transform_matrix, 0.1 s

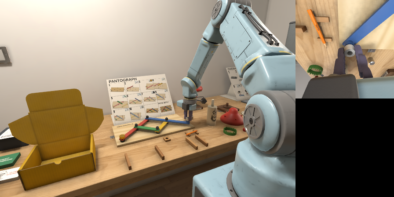R -61 -469 63, 0 0 -100, 25 -97 0, 20. Base. Camera 377 144 403, -30 -91 -29, -94 33 -5
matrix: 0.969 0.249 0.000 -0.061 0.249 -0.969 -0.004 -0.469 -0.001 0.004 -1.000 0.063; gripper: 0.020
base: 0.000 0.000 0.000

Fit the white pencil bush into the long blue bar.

matrix: 0.969 0.249 0.000 -0.063 0.249 -0.969 -0.004 -0.470 -0.001 0.003 -1.000 0.060; gripper: 0.000
